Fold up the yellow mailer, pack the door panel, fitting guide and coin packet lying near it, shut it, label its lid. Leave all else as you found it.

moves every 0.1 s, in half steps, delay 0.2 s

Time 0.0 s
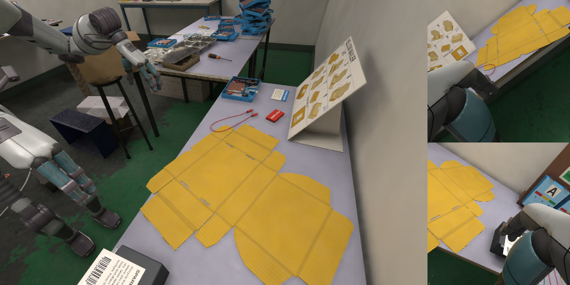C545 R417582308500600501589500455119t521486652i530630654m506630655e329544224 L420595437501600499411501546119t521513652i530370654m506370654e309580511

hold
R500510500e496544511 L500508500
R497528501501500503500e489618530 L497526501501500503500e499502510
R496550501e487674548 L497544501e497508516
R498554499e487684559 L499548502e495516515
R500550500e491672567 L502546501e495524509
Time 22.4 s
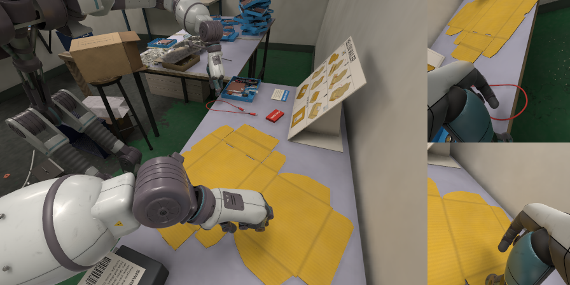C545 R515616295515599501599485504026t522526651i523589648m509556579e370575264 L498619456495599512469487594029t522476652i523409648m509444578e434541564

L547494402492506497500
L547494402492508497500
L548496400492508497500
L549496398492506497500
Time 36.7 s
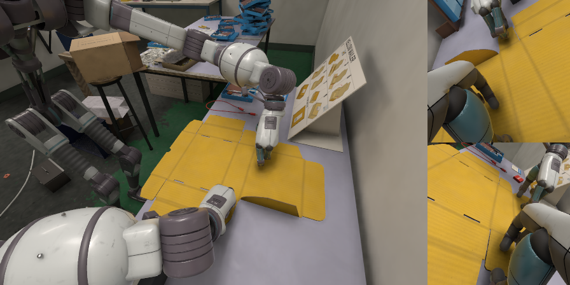C545 R500630309506599510550488586019t524530635i525584635m509554593e376577267 L535628361502600507518493598031t523479652i523411647m509444578e479572473

R517458525e514480496
R521454537t501507497
R525456549t501508497
R529468557
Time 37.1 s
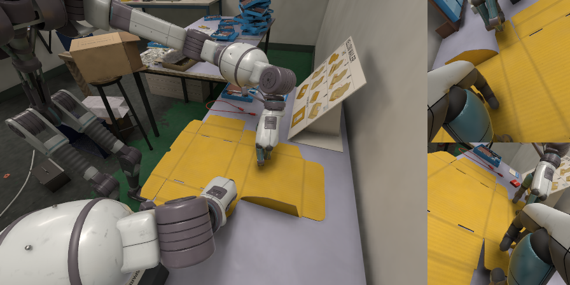C545 R500622311506599510550488586019t524530634i525584635m509554593e377574266 L535628361502600507518493598031t523479652i523411647m509444578e479572473

R531482562t500507499
R533494563t500505500
R531506562
R531516562t499499502e531506520
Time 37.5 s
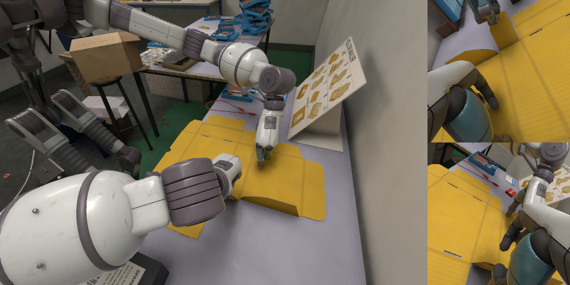C545 R505612323506599510550488586011t525538629i525584635m509554593e385572269 L535628361502600507518493598031t522478652i523411647m509444578e479572473

R530526559t499496504
R527538554t498494505
R524548547t499494504
R520554539t499495502
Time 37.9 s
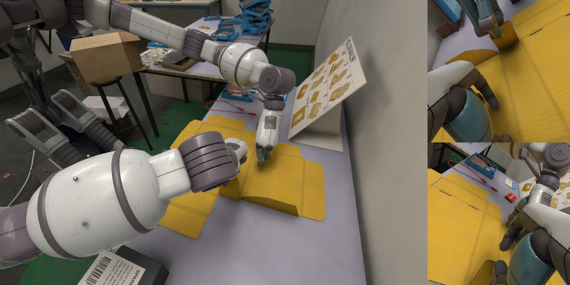C545 R509613334506599510550488586010t525539631i525584635m509554593e390573272 L535628361502600507518493598030t522478652i523411647m509444578e479572473

R516562531
R512564521
R509544512t500499500
hold
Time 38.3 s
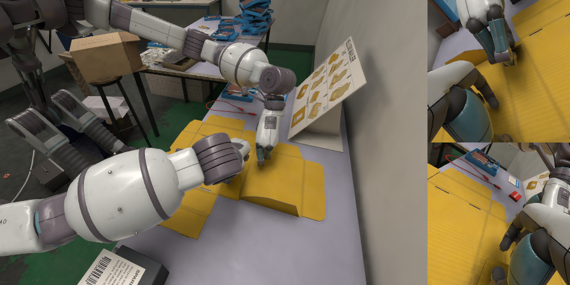C545 R512623343506599510550488586017t524532635i525584635m509554593e393578278 L535628361502600507518493598031t523478652i523411647m509444578e479572473

Rt500500499
hold
hold
Rt501501499
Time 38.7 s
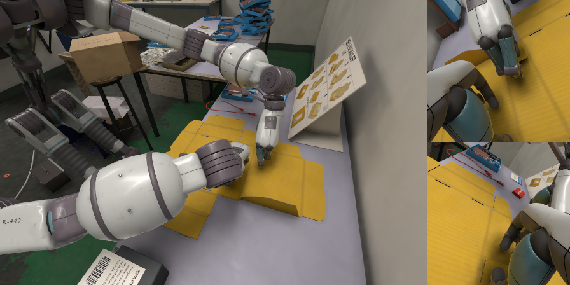C545 R513628345506599510550488586017t524531634i525584635m509554593e394580279 L535628361502600507519493598031t523478652i523411647m509444578e479572473

R505508498
R508510496
R510510497t500501500
hold
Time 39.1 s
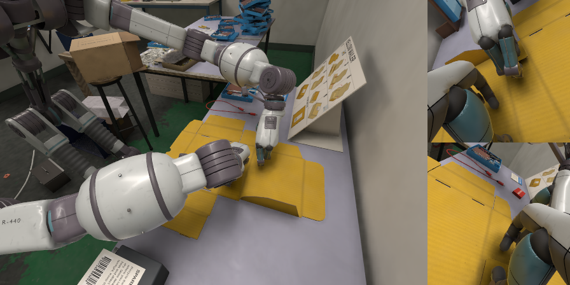C545 R513628344506599510550488586016t524532633i525584635m509554593e394581279 L535628361502600507518493598031t523478652i523411647m509444578e479572473

hold
R505500498
R507466486e503478486
R511428470e506460477
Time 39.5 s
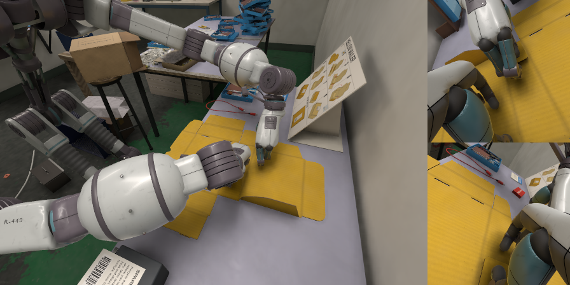C545 R513628344506599510550488586016t524533633i525584635m509554593e394581280 L535628361502600507519493598031t523478652i523411647m509444578e479572473

R518410460e510454478
R526422456499502502500e515460488
R546450448499514504500e524466498
R566480441496526505500e532470505
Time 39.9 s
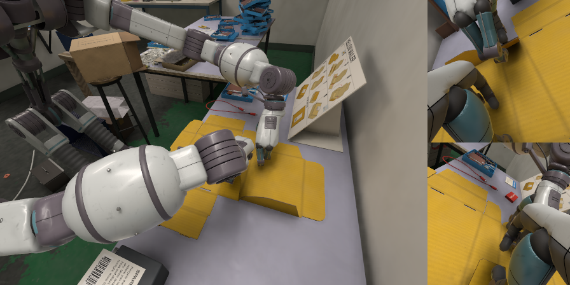C545 R514616339507599510550488586016t524533633i525584635m509554593e395574276 L535628361502600507519493598031t523478652i523411647m509444578e479572473

R580502435495530507500e541474515
R588510431494532506500e549474524
R591512430494532506500e551474529
R588514431492532506500e554472532
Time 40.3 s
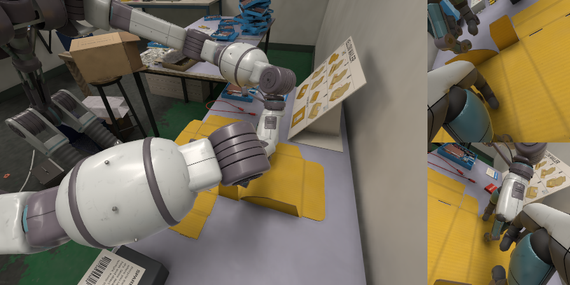C545 R526608328505600508562491578016t524533633i525584635m509554593e401568277 L535628361502600507518493598031t523478652i523411647m509444578e479572473

R585516439492532506500
R582516453492534504500
R583518474492534504500
R582520495492536506500
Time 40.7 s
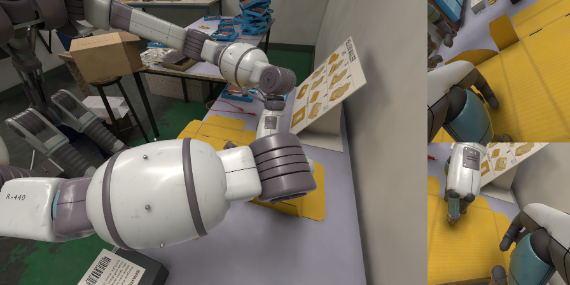C545 R543609315501600503578497562016t524533633i525584635m509554593e413562285 L535628361502600507518493598031t523478652i523411647m509444578e479572473

R583522519494536506500
R581524535494538504500
R579526547494538504500
R576528548494536506500
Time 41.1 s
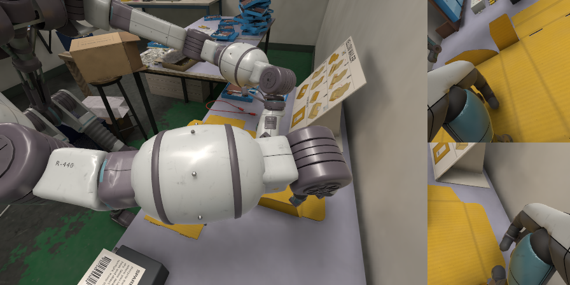C545 R561612314496600501592503538016t524533633i525584635m509554593e429556302 L535628361502600507519493598031t523479652i523411647m509444578e479572473

R568538543494532504500
R556550533495526502500
R536562517
R521562507496504501500
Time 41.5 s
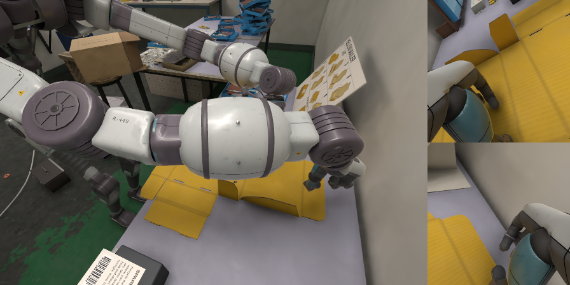C545 R573616323492600501598508517016t524533633i525584635m509554593e440552318 L535628361502600507519493598031t523478652i523411647m509444578e479572473

R509548499e526484575
R506526502e513492536
hold
hold
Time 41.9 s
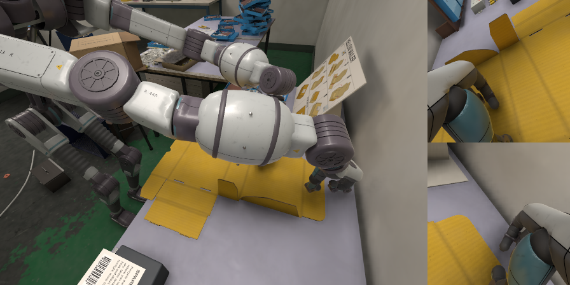C545 R577626325491600500599509510016t524533633i525584635m509554593e447548338 L535628361502600507519493598031t523478652i523411647m509444578e479572473

hold
hold
hold
hold
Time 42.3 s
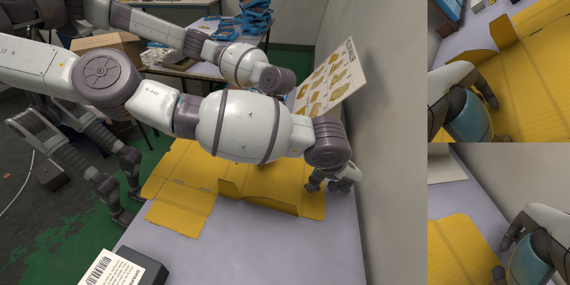C545 R577626325492600499599508510016t524533633i525584635m509554593e448548340 L535628361502600507518493598031t523479652i523411647m509444578e479572473

R505510498
hold
hold
hold
hold
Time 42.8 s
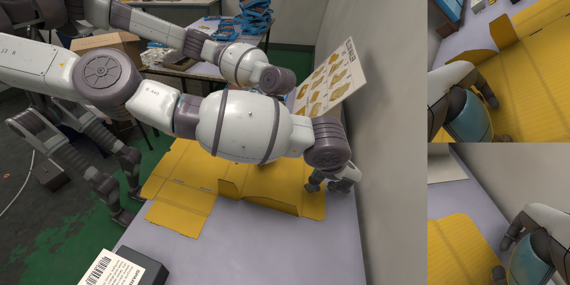C545 R577627325492600499599508510016t524533633i525584635m509554593e448548340 L535628361502600507518493598031t523479652i523411647m509444578e479572473

R504506499e493510478 L499544504
R502506501 L496544505 B501500500
R499510497 L494544506 B503500500
R499508497 L494544506 B504500500
R499506502 L494544506 B504500500
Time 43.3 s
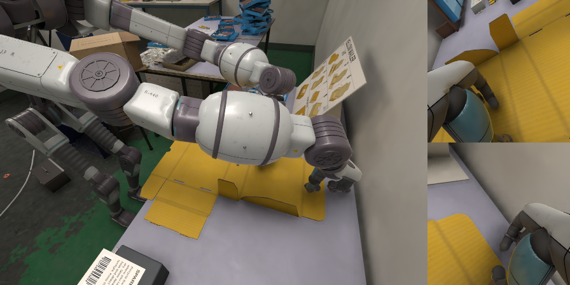C545 R577626326492600498599508510016t524533633i525584635m509554593e446550335 L535628361502600507518493598031t522478652i523411647m509444578e479572473

R497508501 L491544507 B504501500
R497508501 L491544507 B504500500
R497508503 L490544509 B505500500
R495506502 L491544507 B505500500
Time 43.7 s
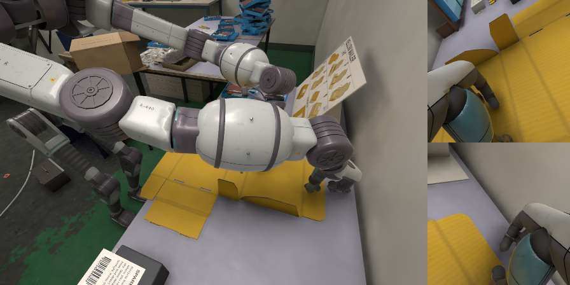C545 R577626325492600498599508510016t524533633i525584635m509554593e445553328 L535628361502600507518493598031t523479652i523411647m509444578e480572474

R496506501 L491544507 B505500500
R497506501 L493544508 B504500500
R499506502 L493544508 B504500500
R500508500
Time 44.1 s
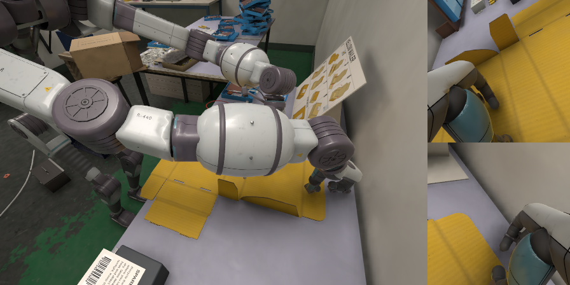C545 R577627325492600499599509510016t524533633i525584635m509554593e444555322 L535628361502600507519493598031t523479652i523411647m509444578e482573475

L498544506 B502500500
R503508499 L498544506
hold
hold
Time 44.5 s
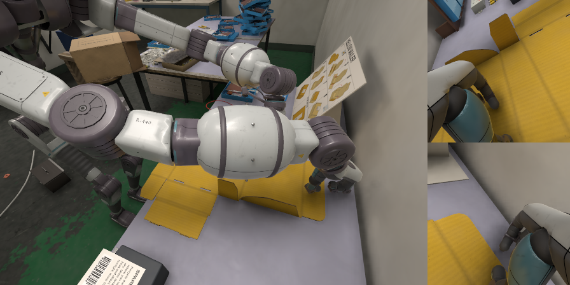C545 R577627325492600499599509510016t524533633i525584635m509554593e444556319 L535628361502600507518493598031t523479652i524411647m509444578e483573476

hold
R507520498
R510532497501500503500
R509536499
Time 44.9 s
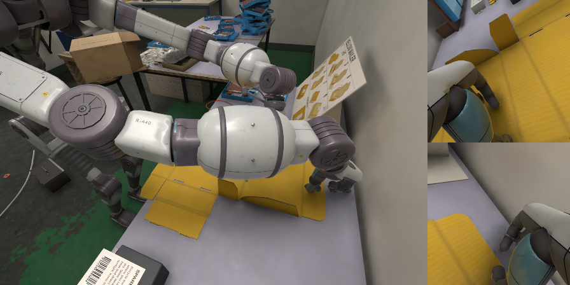C545 R577627325492600499599508510016t524533633i525584635m509554593e444556319 L535628361502600507518493598031t523479652i523411647m509444578e483573476

R504528501
R497520503
R489518502
R486518504i500500501
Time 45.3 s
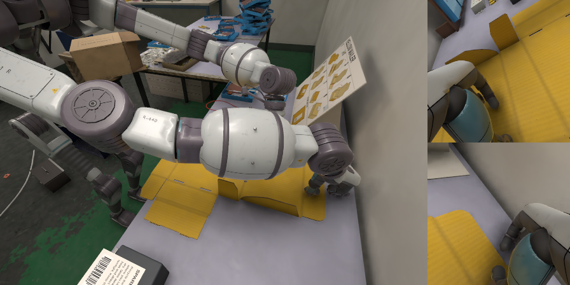C545 R577631325491600499599509510015t524533633i526584634m509554593e446557324 L535628361502600507518493598031t523478652i523411647m509444578e483573476

R487516502
R493516502
R497518501i500498501
Ri500497501
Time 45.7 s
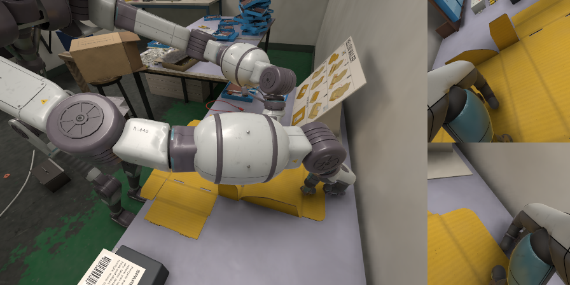C545 R575631326492600499599508510017t524533633i525586635m509554593e442559317 L535628361502600507518493598031t522478652i523411647m509444578e483573476

Ri500496501
R497518501
R497514501i501495500
R495508502i501494500
R495498502
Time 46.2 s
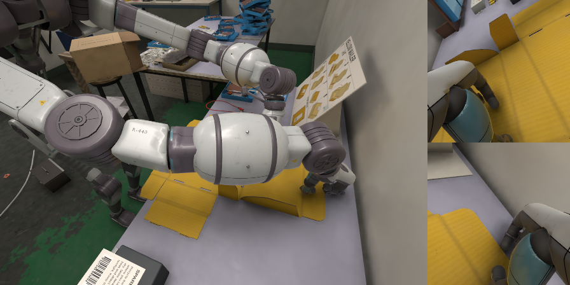C545 R575630326492600500599508510017t524533633i525587636m509554593e442560316 L535628361502600507518493598031t523478652i523411647m509444578e483573476

R495488502i501492498
R492472504i502490497 L501542504
R484458509i502489496
R471454517i502488495e468490440
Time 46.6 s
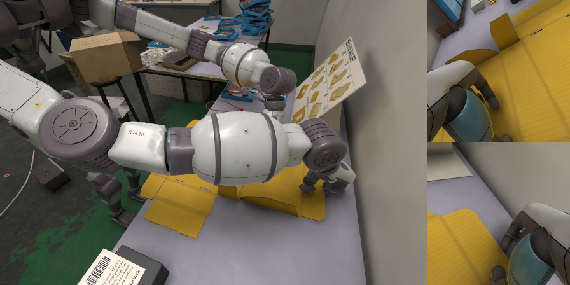C545 R573628326491600499599509510018t524533633i524589638m509554593e441559314 L535628361502600507519493598031t523479652i524411647m509444578e483573476

R459462515500500500500i500500499e461492431
R449480518i499505501
R446498521
R446520521t500499500
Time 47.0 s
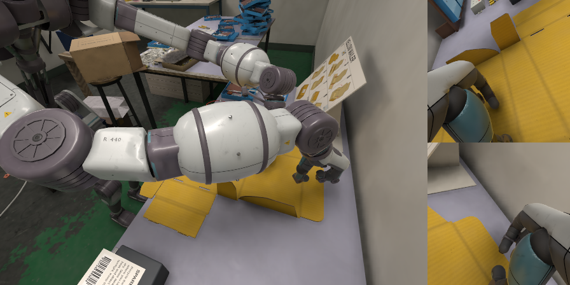C545 R566618329492600499599508510013t524533633i526579634m509554593e435558302 L535628361502600507519493598031t522478652i524411647m509444578e483573476

R453538517i500501500
R463556514
R475560510
R489544507e489514496
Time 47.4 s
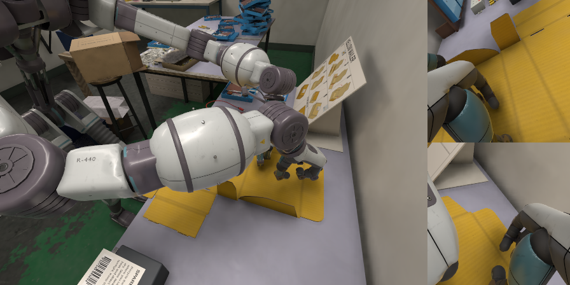C545 R553623334491600499599509510016t524533633i526583635m509554593e425563292 L535628361502600507519493598031t522478652i524411647m509444578e483573476

R500522500
hold
hold
R504506499
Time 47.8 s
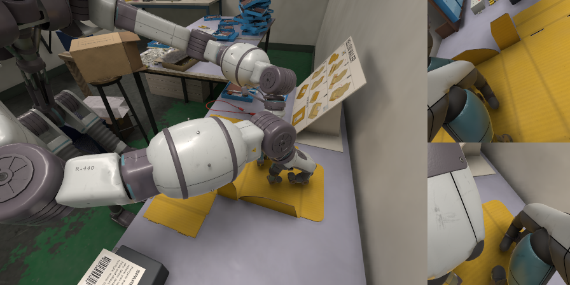C545 R551628335491600499599509510016t524533633i526583635m509554593e424565291 L535628361502600507519493598031t522478652i524411647m509444578e483573476

hold
hold
R505506498
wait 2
R518482491
R538462484
R564472474
R583502468500502500500
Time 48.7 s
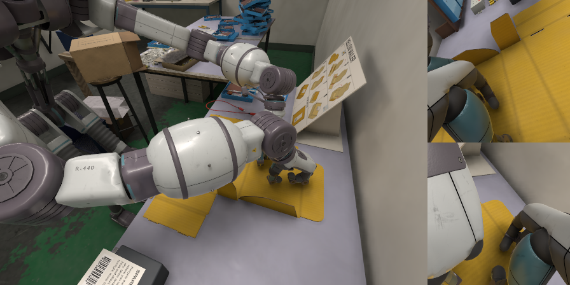C545 R553625333491600499599509510016t524533633i526583635m509554593e426563292 L535628361502600507519493598031t522478652i524411647m509444578e483573476

R592516463
R589516464
R569532473
R547546483
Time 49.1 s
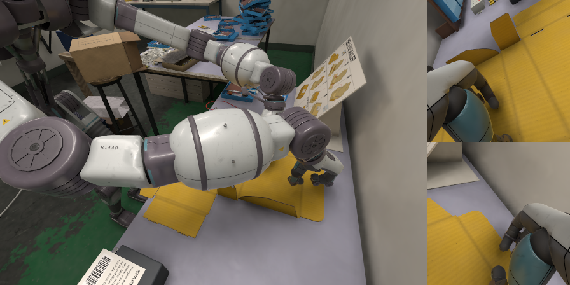C545 R567623328491600500599509509016t524533633i526583635m509554593e435560303 L535628361502600507519493598031t522478652i524411647m509444578e483573476

R523548489
R510534495
R503526497
R502524501
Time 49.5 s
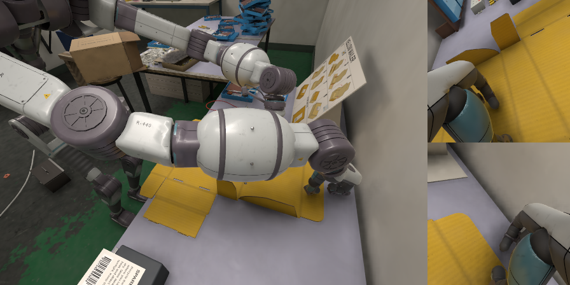C545 R577629324491600500599509509016t524533633i526583635m509554593e444558320 L535628361502600507519493598031t523478652i524411647m509444578e483573476

R497518501
R492516504
R488516504i500501501e485506471
R488516504
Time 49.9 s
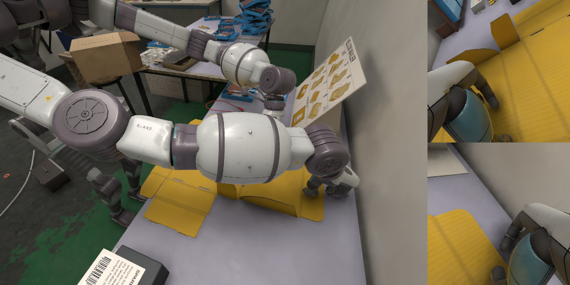C545 R576631325492600499599508509016t524533633i526583634m509554593e442560318 L535628361502600507519493598031t522478652i524411647m509444578e483573476

R490516503
Ri500499501
Ri500497501
hold
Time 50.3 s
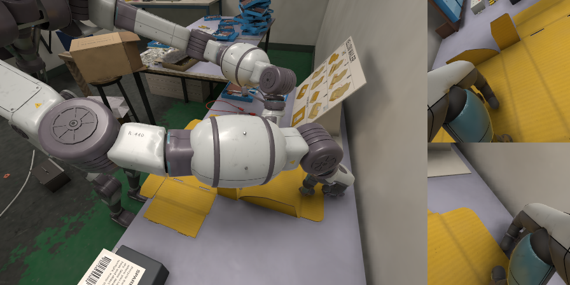C545 R574631325493600499599507509017t524533633i525587635m509554593e440560313 L535628361502600507519493598031t522478652i524411647m509444578e483573476

Ri500496501
R497514501i500495501
R497508503
R497500503499500504500i501494500
R497492503i501492498
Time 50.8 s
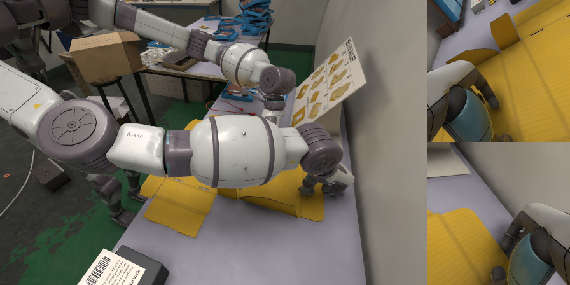C545 R574630325493600500599507509018t524532633i525587636m509554593e440560313 L535628361502600507519493598031t522478652i524411647m509444578e483573476

R492476506
R485460507i502490496
R471456515i502488495
R460460516i500498498
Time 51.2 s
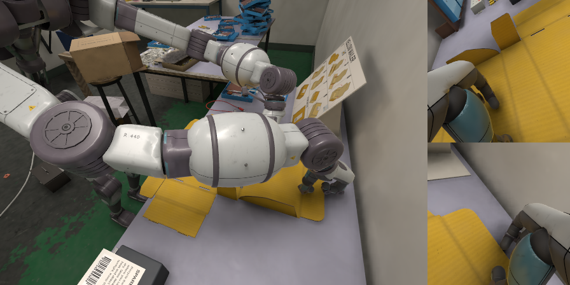C545 R572627325492600499599508508019t524532633i524589639m509554593e439559310 L535628361502600507519493598031t523479652i524411647m509444578e483573476

R453478519i500504500e459500441
R448494522i499505501e458504445
R448516522e458514456
R452534521e463522468
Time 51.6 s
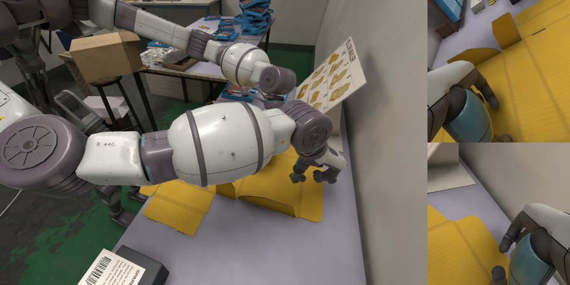C545 R564618329492600498599508509014t524533633i526581634m509554593e432558298 L535628361502600507519493598031t523478652i524411647m509444578e483573476

R462554516e469528480
R473564512e476530489
R487550506e486522497
R497526501e494508500
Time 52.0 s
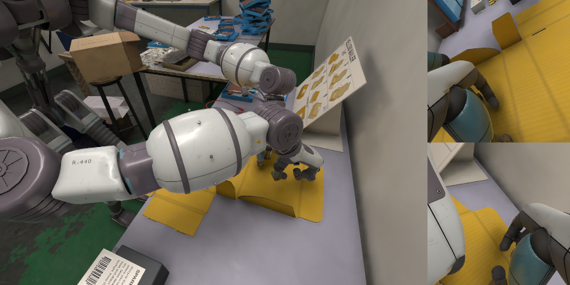C545 R552625334492600499599508509016t524532633i526583635m509554593e424564290 L535628361502600507519493598031t523478652i524411647m509444578e483573476

hold
hold
hold
R505506498500500500500
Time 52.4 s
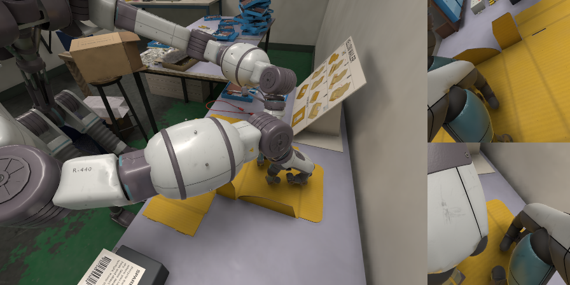C545 R550629334491600499599509509016t524532633i526584635m509554593e423565290 L535628361502600507519493598031t523478652i524411647m509444578e483573476

R511496498
R526474492
R550462486
R578480479
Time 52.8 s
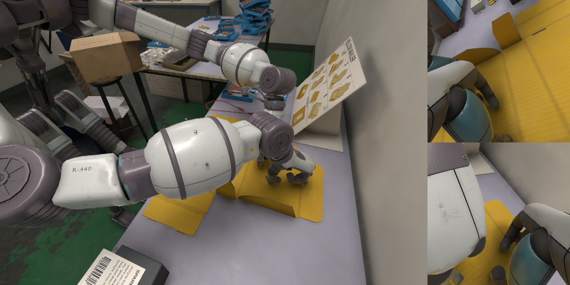C545 R552626334492600499599508509016t524532633i526584635m509554593e424564291 L535628361502600507519493598031t523478652i524411647m509444578e483573476

R595508477501502503500
R598518475
R589518476
R562534482
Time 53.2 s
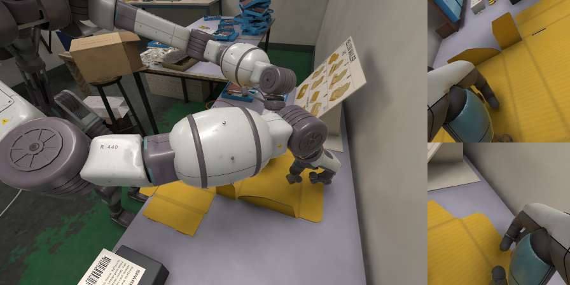C545 R567623330490600500599509508016t524532633i526584635m509554593e433560301 L535628361502600507519493598031t523478652i524411647m509444578e483573476

R538548490
R515552495
R505542498
R501528496
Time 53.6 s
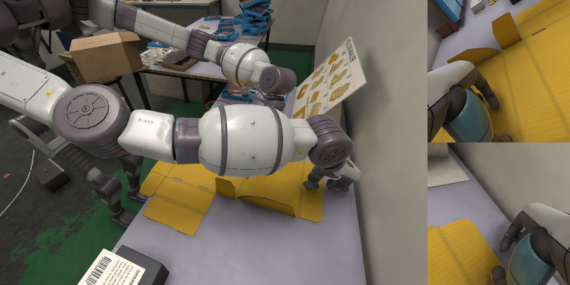C545 R577629327491600500599509508016t524532633i526584635m509554593e444557320 L535628361502600507519493598031t523478652i524411647m509444578e483573476

hold
hold
R497516501i500501501
R490516503i500501502
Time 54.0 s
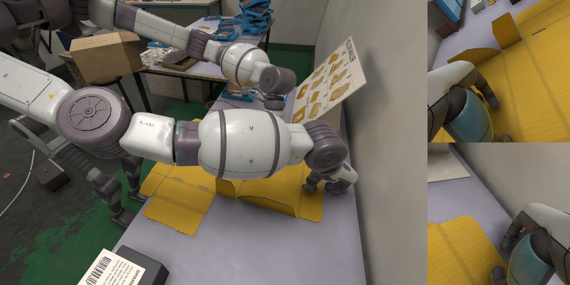C545 R577631327492600500599508508016t524532633i526583634m509554593e444559321 L535628361502600507519493598031t523478652i524411647m509444578e483573476

R488516504e485506471
R488516504
R492516504
hold
